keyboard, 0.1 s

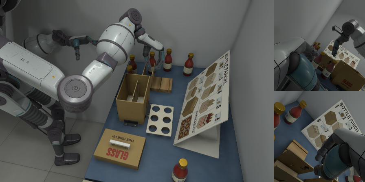R 63 608 772, -5 95 -30, 98 -2 -21, 13, tips 21 41 153, 29 75 155, 6 75 155. L -312 631 946, 47 28 -84, -88 24 -41, 119, tips 21 13 152, 30 -130 154, 6 -130 154. Camera 776, -2 72 70, 100 3 0

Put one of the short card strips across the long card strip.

R> f9 z2 thumb 0 -2 0 index 0 2 0 middle 0 2 0
